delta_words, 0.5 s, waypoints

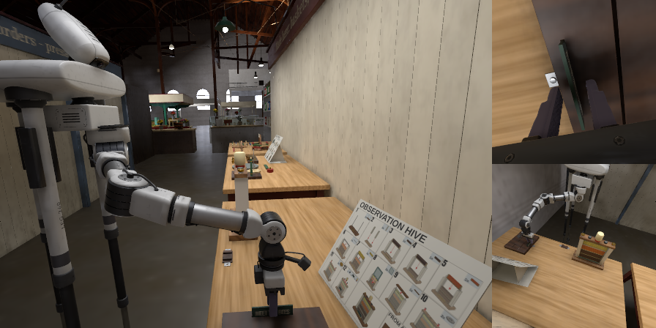R 54 500 590, 0 100 0, 5 0 -100, 30. Base. Camera 560, -1 19 98, 100 3 0

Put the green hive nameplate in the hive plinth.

R right 1 up 1 near 1 close 30 B501500500
